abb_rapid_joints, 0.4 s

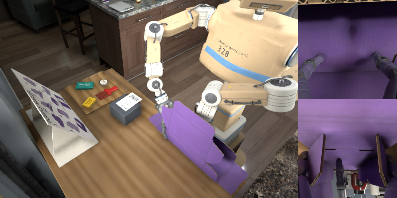R joints 86 18 -116 76 -22 23 -21, 443 -6 19, -2 71 -71, -100 -1 1, 126, tips 0 -76 145, 0 75 145. L joints 94 5 -109 73 -70 1 71, 461 111 18, 14 -1 -99, -2 100 -1, 90, tips 0 54 146, 0 -53 147. Torso joints 553. Base. Camera 944 376 830, -46 -54 -71, -77 64 1
T_ROB_R: MoveAbsJ [85.8,17.8,-115.6,76.1,-21.9,23.0,-21.1], vmax, fine, tool0;
T_ROB_R: g_MoveTo 126.1;
T_ROB_R: Set_thumb [0.0,-76.4,144.8];
T_ROB_R: Set_index [0.0,75.2,145.2];
T_ROB_L: MoveAbsJ [93.9,4.8,-108.7,73.1,-70.0,1.2,70.5], vmax, fine, tool0;
T_ROB_L: g_MoveTo 89.9;
T_ROB_L: Set_thumb [0.0,53.7,146.3];
T_ROB_L: Set_index [0.0,-52.8,146.8];
Set_torso [553.1];
Set_base [0.0,0.0,0.0];

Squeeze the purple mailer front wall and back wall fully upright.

T_ROB_R: MoveAbsJ [86.1,17.2,-117.4,75.7,-20.1,23.9,-20.3], vmax, fine, tool0;
T_ROB_R: g_MoveTo 119.5;
T_ROB_R: Set_thumb [0.0,-54.0,151.4];
T_ROB_R: Set_index [0.0,41.9,153.0];
T_ROB_L: MoveAbsJ [102.5,10.5,-108.3,87.6,-70.0,3.5,74.0], vmax, fine, tool0;
T_ROB_L: g_MoveTo 126.1;
T_ROB_L: Set_thumb [0.0,74.0,146.6];
T_ROB_L: Set_index [0.0,-77.9,145.9];
Set_torso [550.9];
